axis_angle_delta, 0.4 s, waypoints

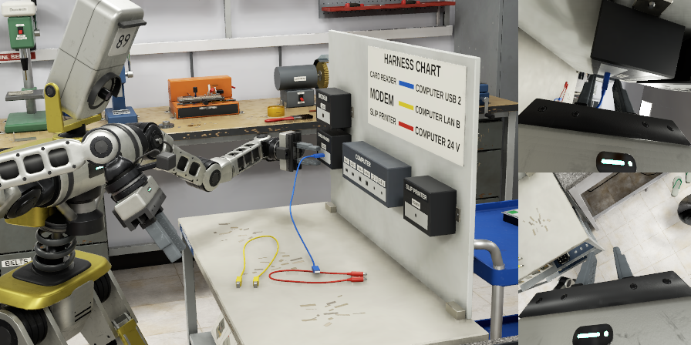R 458 -287 1073, 49 20 -85, 37 -93 0, 31. L 317 697 997, 94 -33 0, 0 1 100, 31. Base. Camera 1121 -1313 1514, -43 87 -25, 90 43 -4

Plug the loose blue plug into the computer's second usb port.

right position: 0.0 0.0 0.0
left position: -0.7 0.1 0.1; rotation: 0.54 0.50 -0.68 0.1; gripper: 3.1
base: 0.0 0.0 0.0
